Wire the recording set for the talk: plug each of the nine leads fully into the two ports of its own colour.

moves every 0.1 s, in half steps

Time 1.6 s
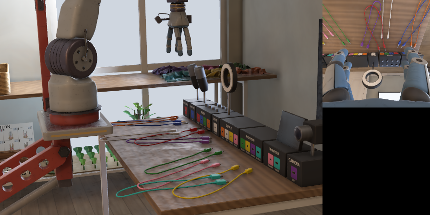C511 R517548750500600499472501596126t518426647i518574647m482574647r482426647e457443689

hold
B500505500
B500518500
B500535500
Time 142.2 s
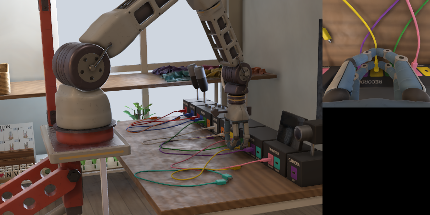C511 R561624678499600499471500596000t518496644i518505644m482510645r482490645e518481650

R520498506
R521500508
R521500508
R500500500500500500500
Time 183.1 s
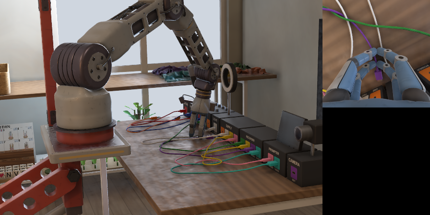C511 R531629741481598504522500598000t518495648i518508648m482508647r482492647e502502682

R494502497i500492499m500493499r500507499
R478500494i500494497m500496498r500504498
R461498486500496502500t500508496i500489495m500491496r500509496
R454500478500490502500t500512494i500484492m500485493r500514493
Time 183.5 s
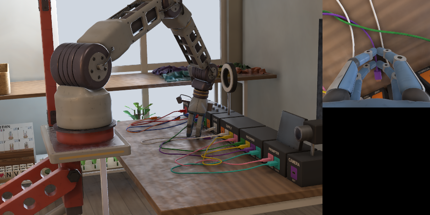C511 R527628740481598504521500598000t518496648i518508648m482507648r482493648e500499682

R458500472500488500500t500515493i500480490m500481491r500518491
R468500475500490500500r500518491
R477500484500494500500t500512494i500481491m500484492r500516492
R491500493t500501497i500492495m500495496r500505496
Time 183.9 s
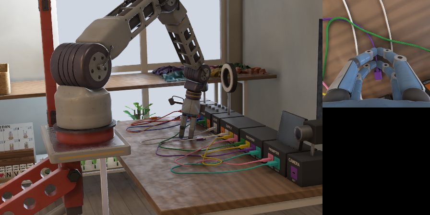C511 R521628735481598503515500599000t518497648i518507648m482506648r482494647e498495682

Rt500487499i500508498m500510499r500490499
R502498500t500481499i500516498m500517499r500483499
R500494500i500516500m500518500r500482500
R500484500500498498500m500512500r500488501
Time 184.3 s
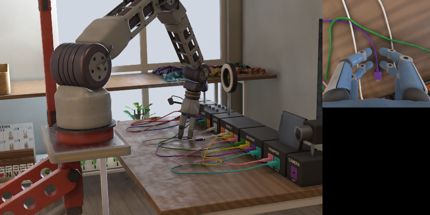C511 R520628735481598503514500599022t518480647i518518646m482519647r482481646e497494682

R500476500499496494500m500505500r500496500
R506466499499488484500m500501500
R514466499498484476500
R526478502498482474500
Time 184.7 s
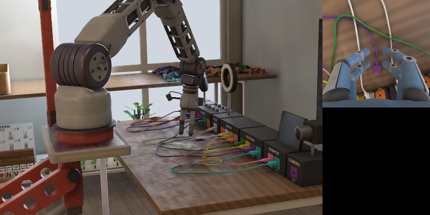C511 R521623735488599502509499600029t518477647i518523647m482524646r482477646e494489680

R530494505498486478500
R528502503
R520504502
hold
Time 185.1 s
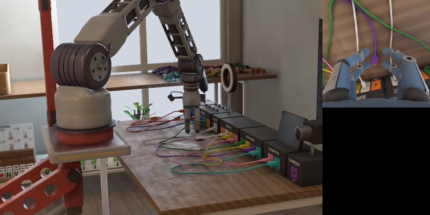C511 R528621735500600500501500600029t518477647i518523647m482524646r482477646e493489681

hold
R500498500500500498500
hold
hold
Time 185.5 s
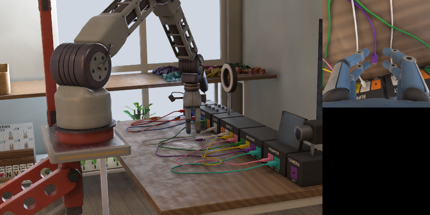C511 R528621735501600500501500600029t518477647i518523647m482524646r482477646e493489681

hold
R498516498500508500500
R498530496500514502500t500502500i500498500m500499500r500501500
R498538496500514502500t500505500i500495500m500495500r500504500
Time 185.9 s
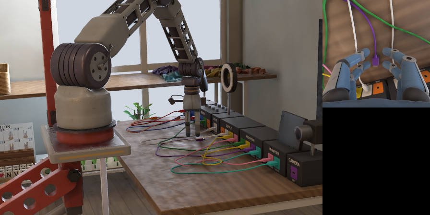C511 R528625735500600500507500600028t518478647i518522647m482523646r482477646e494490682

R500534498500510500500
R498526500t500505500i500495500m500495500r500504500
R500516500t500505500i500495500m500495500r500504500
Rt500505500i500495500m500495500r500504500
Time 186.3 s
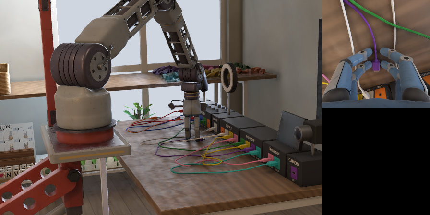C511 R528630735500600500510500599017t518484647i518517647m482518647r482481646e495494683

Rt500505500i500495500m500495500r500504500
Rt500505500i500495500m500499500r500499500
Rt500505500i500495500r500499500
Rt500505500i500495500
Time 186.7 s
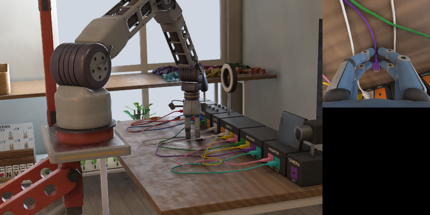C511 R528630735500600500510500599004t518491647i518511647m482516647r482482647e495494683

Rt500505500i500495500
Rt500505500i500495500
Rt500505500i500494500
Rt500506500
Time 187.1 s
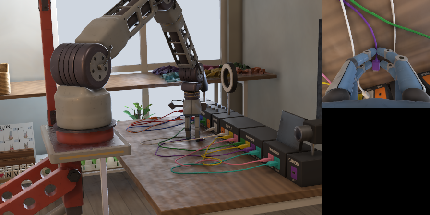C511 R528629735500600500510500599000t518493648i518509648m482517647r482481647e495494683

Rt500507499i500492499
Rt500510495i500486494m500489496r500510497
Rt500525485i500465478m500467483r500532484
Rt500537472i500451458m500452466r500548467
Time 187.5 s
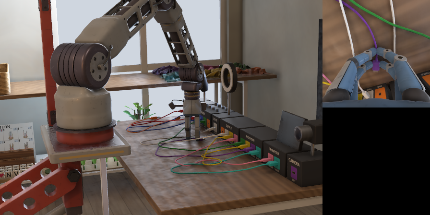C511 R528630735500600500510500599000t518496647i518506647m482514646r482484646e495494683

Rt500540468i500448451m500450459r500550461
Ri500450453
Rm500450460
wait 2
R498486498
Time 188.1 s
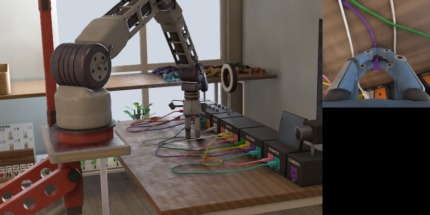C511 R528630735500600500510500599000t519496647i518506647m482514646r482485645e495494683

R498466496
R494446481
R488442461
R480452434
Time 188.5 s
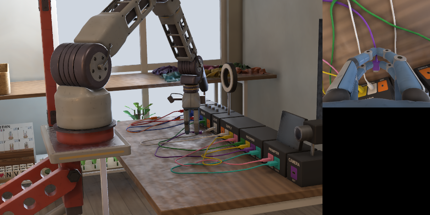C511 R526621731500600500510500599000t519496647i518506647m482514646r482485645e493486679

R474470415
R473486405
R473494403
R475500403
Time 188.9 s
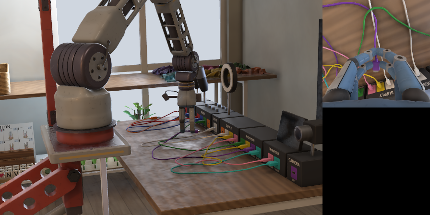C511 R522617716501600500510500599000t519496647i518506647m482514646r482485645e491474670

R477500401
R485500400
R489500399
R495502399
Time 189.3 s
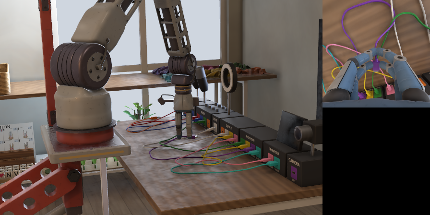C511 R518617693500600500510500599000t519496647i518506647m482514646r482485645e492467662

R501500400
R507500400
R511500401
R517502401
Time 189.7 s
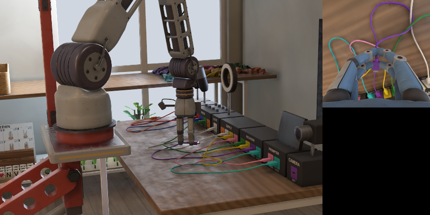C511 R518617673500600501510499599000t519496647i518506647m482514646r482485645e497463652

R521500402
R523500402498500500500
R525500402
R531500402498494498500
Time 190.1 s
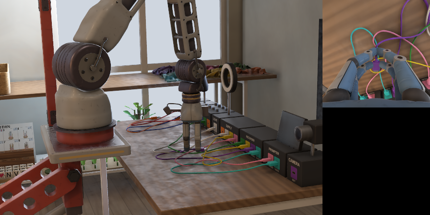C511 R522617656500600500510500600000t519496647i518506647m482514646r482485645e504461641

R533500403498486498500
R539500403498482496500
R545500406500482496500
R550500410500484496500
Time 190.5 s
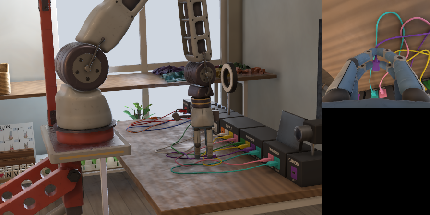C511 R530617634502600500499500600000t519496647i518506647m482514646r482485645e510461627

R556500413500484496500
R562500417498482496500
R568500420498482496500
R571500426498482498500
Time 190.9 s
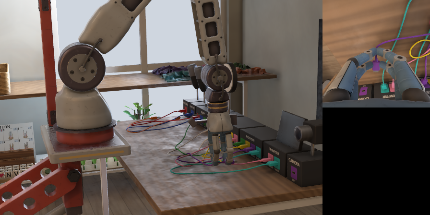C511 R542617617504600501488500599000t519496647i518506647m482514646r482485645e516462613

R577500431500482498500
R582500439500482496500
R587500450498484496500
R585504468498488496500
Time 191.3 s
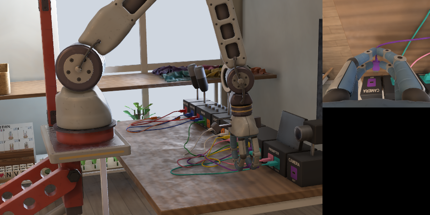C511 R559617605506600502476500597000t519496647i518506647m482514646r482485645e520466603

R584510484498492498500
R567522496
R550530503
R530532505500500498500
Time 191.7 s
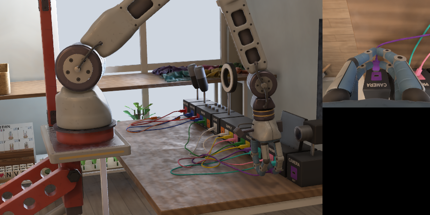C511 R573621603506600501472500596000t519496647i518506647m482514646r482485645e526473602

R520526504
R514514503
R512504503
R512500503
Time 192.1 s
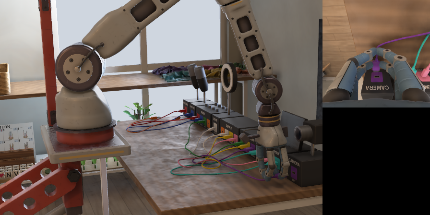C511 R576624603507600502472500596000t519496647i518506647m482514646r482485645e529476603

R510500503
R506500503
hold
R502500500
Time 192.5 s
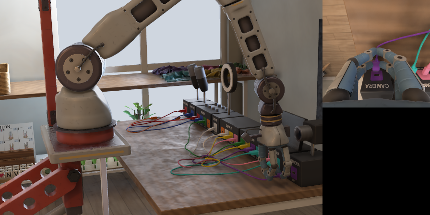C511 R577624604507600502472500596000t519496647i518506647m482514646r482485645e530477603

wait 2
Rt500537470r500549462
hold
R502500500500498500500
R506500503500494500500
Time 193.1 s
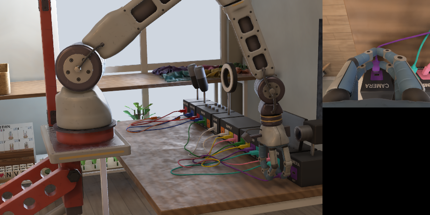C511 R577624604507600502472500596000t519497646i518506647m482514646r482485645e530477603

R508500503500492502500
R508500503
R508500501500496500500
R510500503
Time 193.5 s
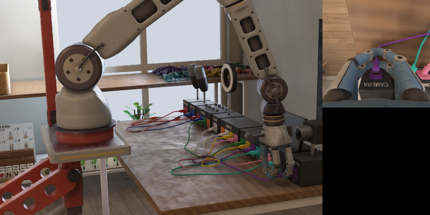C511 R579624604506600502468500595000t519497646i518506647m482514646r482485645e530477603

R512500503
R512498503
R512496501
R512494503
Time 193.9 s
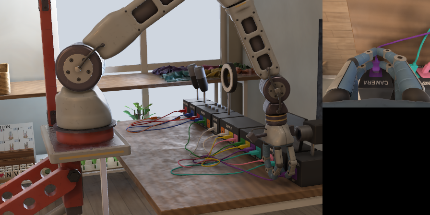C511 R581624605506600502468500595000t519497646i518506647m482514646r482485645e531478603

R514494503
R518496504
R522498504
R524498506
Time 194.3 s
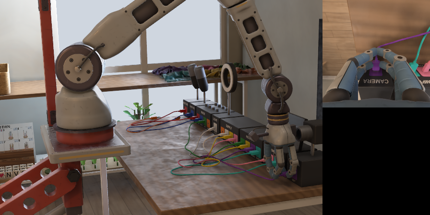C511 R582624605505600502468500595000t519497646i518506647m482514646r482485645e531479604

R526496506
R528496507
R524498506
hold
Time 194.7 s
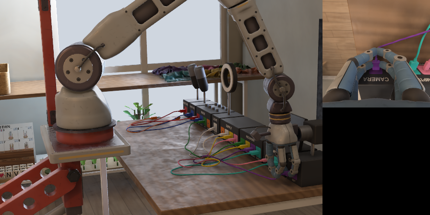C511 R583624606505600502468500595000t519497646i518506647m482513646r482485645e531479604

R500500500500500498500
hold
hold
hold
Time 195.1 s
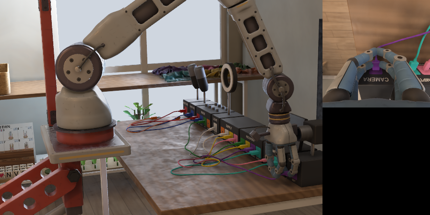C511 R583624606506600502468500595000t519497646i518506647m482513646r482485645e531479604

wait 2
R502500500500498498500t499534474i500453458m500453464r500547466
R500500500t499517487i500471479m500469482r500532483
Rt500493498i500500496m500494497r500507497
R502500500t500483501i500514500m500507501r500495501
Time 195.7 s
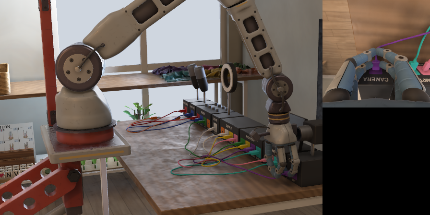C511 R583623605506600502467500594000t518493645i518506645m482514646r482483646e531478604

R502500500t500484502i500517501m500508501r500495501
R500500500t500489502i500518502m500508501r500495501
Ri500510501m500504500
Ri500502500m500501500r500499500
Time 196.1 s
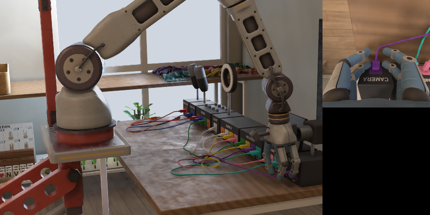C511 R583623606506600502467500594027t518480647i518523647m482522647r482479647e531478604

Ri500498500m500499500
Ri500497500r500501500
Rm500499500
R494492497
R484480495500502502500
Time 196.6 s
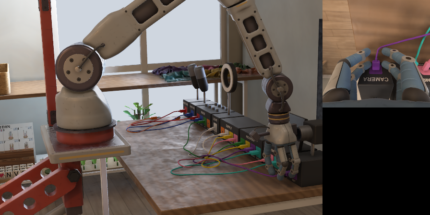C511 R582623605506600502467500594025t518480647i518521647m482521647r482479647e531478604

R472462493500504504500
R465448493497506508500
R465442491497506508500
R471446491497506506500
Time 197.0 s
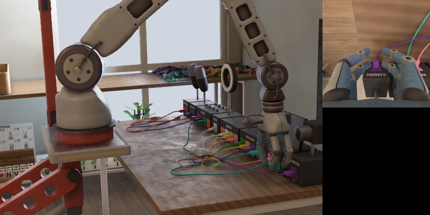C511 R576614604503600501470500596025t518480647i518521647m482521647r482479647e524470603

R480462494500504504500
R488482499
hold
R500500500
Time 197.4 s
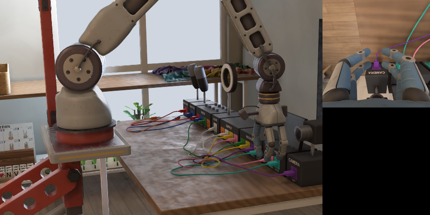C511 R573609603501600500472500596025t518480647i518521647m482521647r482479647e521466603

hold
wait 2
B500503500
B500512500
B500525500
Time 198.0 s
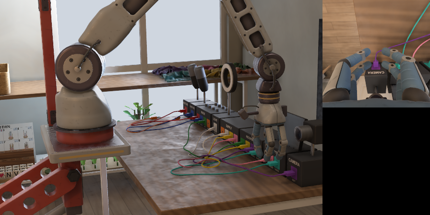C511 R573609604501600500472500596025t518480647i518521647m482521647r482479647e520466604

B500538500
B501550500
B501559499
B501565499
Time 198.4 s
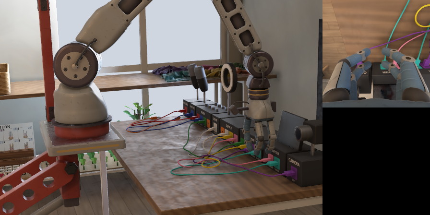C511 R568609622501600500472500596025t518480647i518521647m482521647r482479647e515466622

B501568499
B501569500
B500567500
B500561500
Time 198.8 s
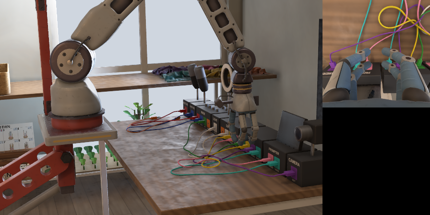C511 R560609648501600500472500596025t518480647i518521647m482521647r482479647e507466648

B501553500
B501542500
B500530500
B500516500
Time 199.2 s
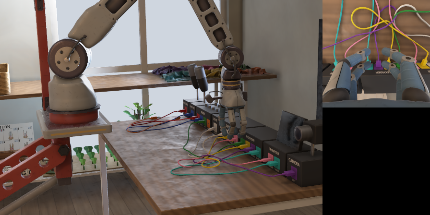C511 R555609666501600500472500596025t518480647i518521647m482521647r482479647e502466665

hold
hold
hold
hold
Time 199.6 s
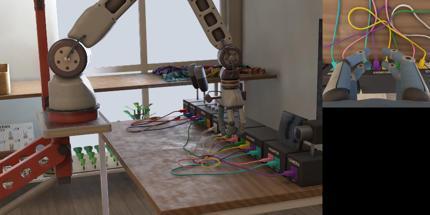C511 R555609667501600500472500596025t518480647i518521647m482521647r482479647e502466666

hold
R496500518t500501500i500499500m500499500r500501500
R491500537
R486502563
R483502581500498500500m500499500
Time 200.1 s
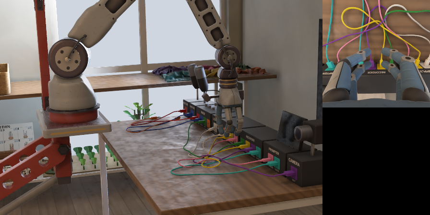C511 R553609673501600500472500596023t518481647i518520646m482520647r482480647e502466671

R477502596502494496500
R475502602503490494500
R474502606505488492500
R474504608505486492500
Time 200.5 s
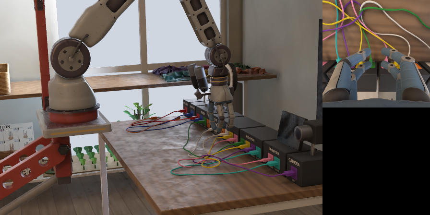C511 R549609694504600502467500594023t518481647i518520646m482519647r482480647e499465682

R474504606505486492500
R474504606505486492500
R474504606505486492500
R474504606505486492500
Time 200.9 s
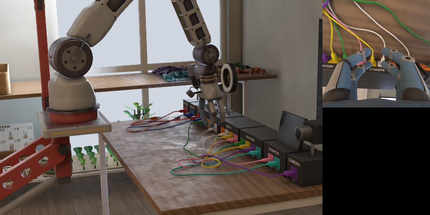C511 R544610715510599505458500591023t518481647i518520646m482519647r482480647e495465694

R476504606505486492500
R477504604503486492500
R481510597503490494500
R486520585502494496500
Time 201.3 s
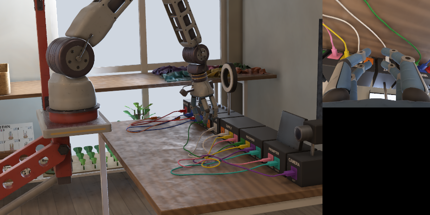C511 R540611734514599507450501587023t518481647i518520646m482519647r482480647e491466706

R496530562
R504538541
R508534519
R507526507
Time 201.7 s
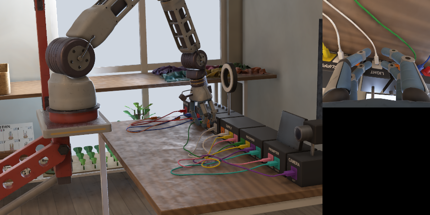C511 R540617745515599508449500586023t518481647i518520646m482519647r482480647e493473714

R504514500
hold
hold
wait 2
R504514502500496502500
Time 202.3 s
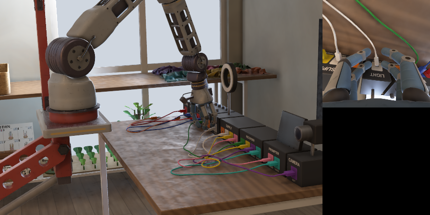C511 R540620745515599509449500586023t518481647i518520646m482519647r482480647e494474714

R506526503500494502500
R508534503500494502500
R504524502500496500500
R502516502
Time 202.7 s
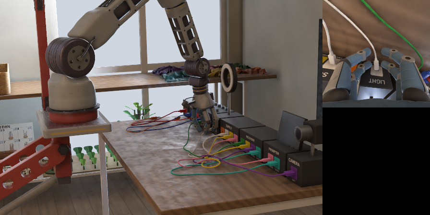C511 R541625746513599509446500584023t518481647i518520646m482519647r482480647e497479716

hold
R502502500
Rt500502500i500499500m500498500r500502500
Rt500506500i500495500m500495500r500505500
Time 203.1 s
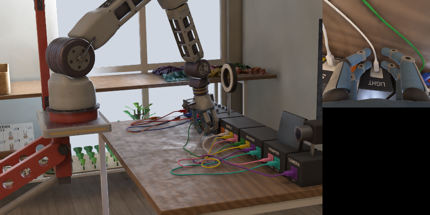C511 R541626746513599509445500584023t518481647i518520646m482519647r482480647e497479716

Rm500495500r500505500
Rt500506500i500495500m500495500r500505500
Rt500506500i500495500m500495500r500505500
Rt500506500i500495500m500495500r500505500
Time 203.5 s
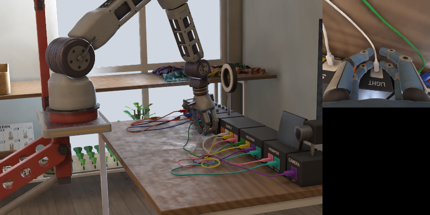C511 R542626746513599509445500584011t518487647i518515647m482514647r482485647e497479716

Rt500506500i500495500m500494500r500502500
Rt500506499i500495500m500499499r500500499
Rt500507499i500495500r500500499
Rt500507499i500495500m500500499
